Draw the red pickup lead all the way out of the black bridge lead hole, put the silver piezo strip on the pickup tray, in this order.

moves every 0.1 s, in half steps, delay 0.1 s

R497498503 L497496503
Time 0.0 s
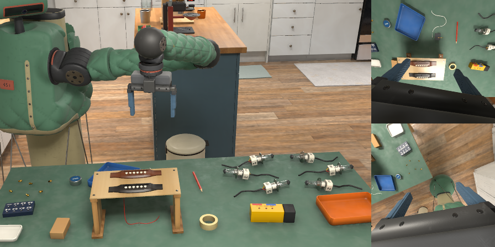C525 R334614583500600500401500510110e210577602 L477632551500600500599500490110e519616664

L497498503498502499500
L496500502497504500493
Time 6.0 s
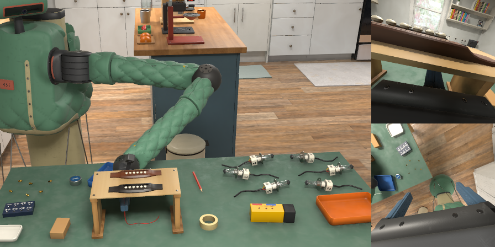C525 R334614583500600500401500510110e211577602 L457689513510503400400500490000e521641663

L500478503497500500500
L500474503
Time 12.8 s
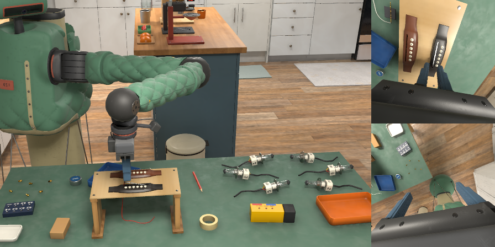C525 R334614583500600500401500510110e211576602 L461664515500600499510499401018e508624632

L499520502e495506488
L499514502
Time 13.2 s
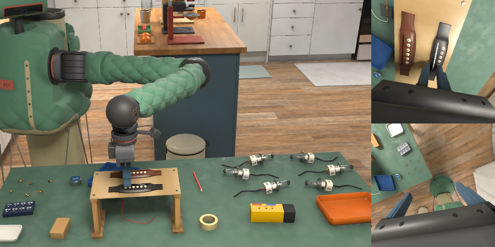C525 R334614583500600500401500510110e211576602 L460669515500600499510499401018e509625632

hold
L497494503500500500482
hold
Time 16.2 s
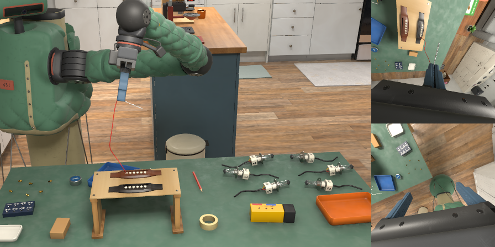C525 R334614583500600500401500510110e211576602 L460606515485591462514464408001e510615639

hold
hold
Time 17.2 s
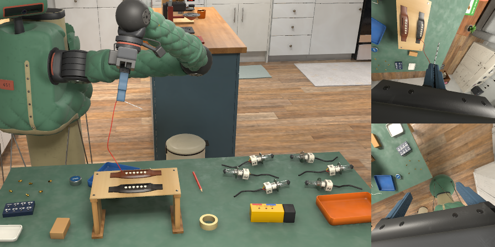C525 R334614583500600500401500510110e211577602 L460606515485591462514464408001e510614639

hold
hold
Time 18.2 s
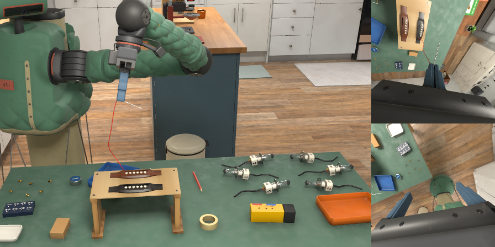C525 R334614583500600500401500510110e211577602 L460606515485591462514464408001e510614639

hold
hold
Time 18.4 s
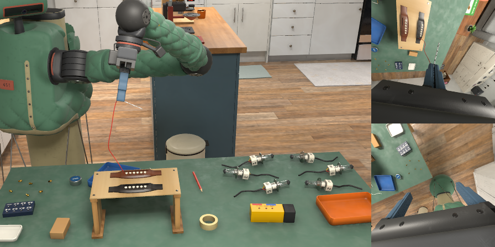C525 R334614583500600500401500510110e211577602 L460606515485591462514464408001e510614639

hold
hold
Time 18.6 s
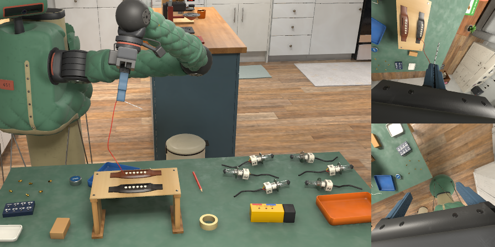C525 R334614583500600500401500510110e211577602 L459606515485591462514464408001e510614639

hold
hold
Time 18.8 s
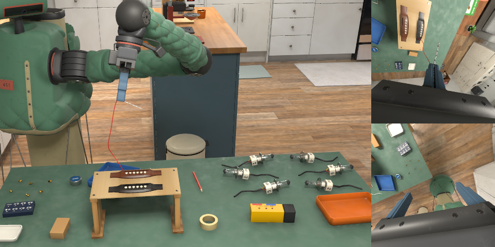C525 R334614583500600500401500510110e211577602 L460606515485591462514464408001e510614639

hold
hold
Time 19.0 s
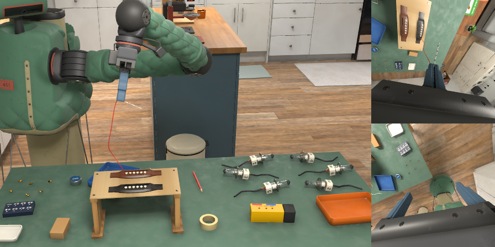C525 R334614583500600500401500510110e211577602 L460606515485591462514464408001e510614639

hold
hold
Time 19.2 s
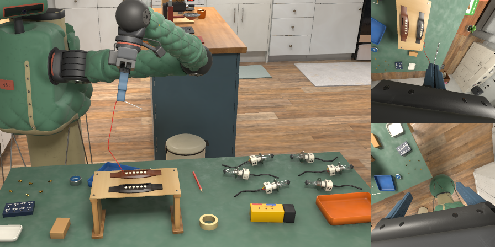C525 R334614583500600500401500510110e211577602 L460606515485591462514464408001e510614639

hold
hold
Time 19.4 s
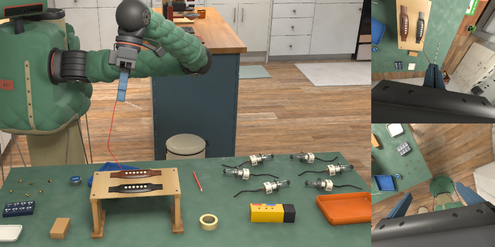C525 R334614583500600500401500510110e211577602 L460606515485591462514464408001e510614639

hold
hold
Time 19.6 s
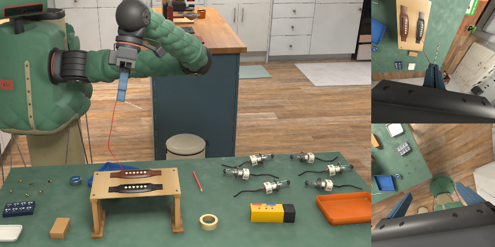C525 R334614583500600500401500510110e211577602 L460606515485591462514464408001e510614639

hold
L495498516498504499500
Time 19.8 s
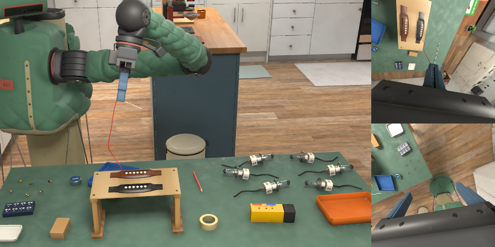C525 R334614583500600500401500510110e211577602 L460606515485591462514464408001e510614639

L492502529498506499500
L488506552495512496500
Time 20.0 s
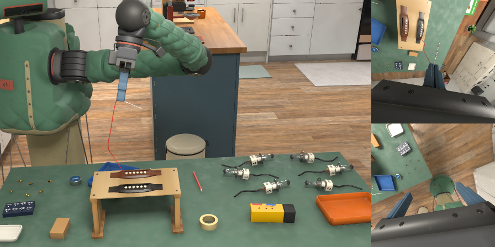C525 R334614583500600500401500510110e211576602 L459606516485591462513463408001e511615640

L483510574494518495500
L481514596492524494500
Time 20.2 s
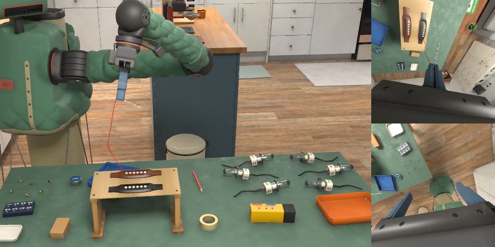C525 R334614583500600500401500510110e211576602 L458607520484591461509462408001e513617643

L478516606492526491500
L475516609492528491500
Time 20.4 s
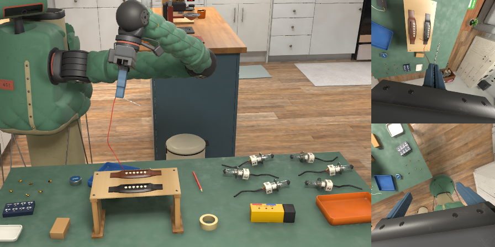C525 R334614583500600500401500510110e211576602 L457609530483590460500459409001e516621650

L474516611492528491500
L475522606494528492500
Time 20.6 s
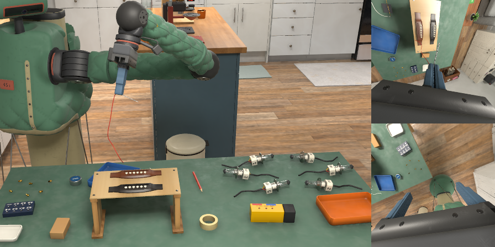C525 R334614583500600500401500510110e210577602 L454611541483589458489456411001e519626658

L478530603494526492500
L481546590492524494500
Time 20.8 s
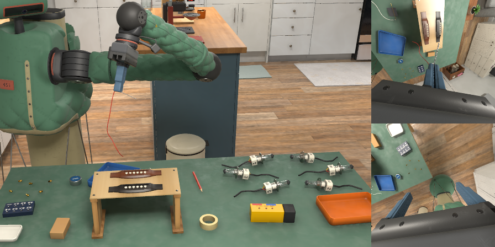C525 R334614583500600500401500510110e210577602 L452614552481588457479454414001e521630666

L484564577494524495500
Re506506492 L485584563495522493500e510550570
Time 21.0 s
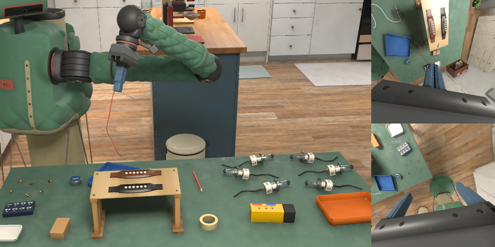C525 R334614583500600500401500510110e211577602 L450618562480588456471452417001e523635674

L488594550495518493500
L487598541495518496500
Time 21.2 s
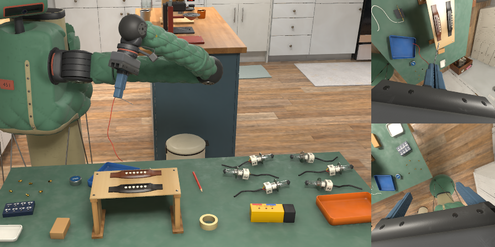C525 R334614583500600500401500510110e211577602 L449627568479587456463451421001e524640682

L490602538495516496500
L490600531497512497500e497536557
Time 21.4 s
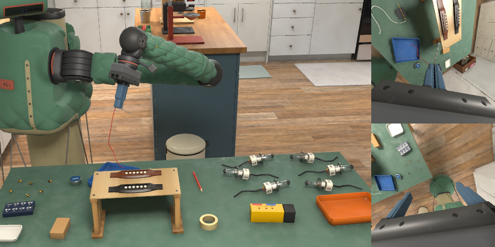C525 R334614583500600500401500510110e211577602 L448638573478587456457450424001e525645690

L494594523497508497500e496532549
L493590515
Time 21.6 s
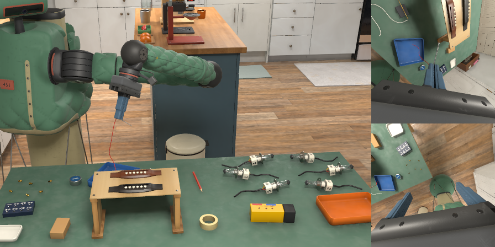C525 R334614583500600500401500510110e211577602 L447649576477586456453450427001e524649697

L493590512
L491590514
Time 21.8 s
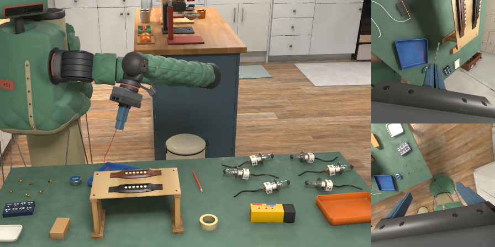C525 R334614583500600500401500510110e211577602 L446659577476586455452449428001e524652702

L489588517e496510527
L486584520e495512525
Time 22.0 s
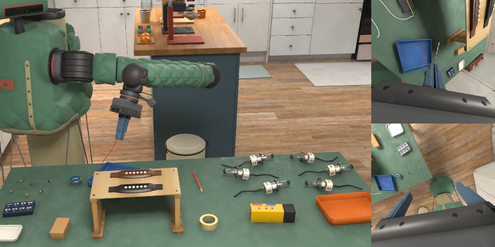C525 R334614583500600500401500510110e211577602 L446669578476586455452450428001e524653706

L485578521e497506523
L485578524e497502523
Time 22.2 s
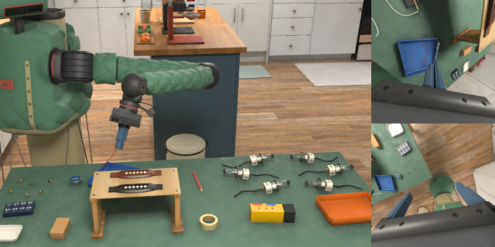C525 R334614583500600500401500510110e211577602 L444678580476586455452449428001e523654709

L488572524e496506520
L489562522
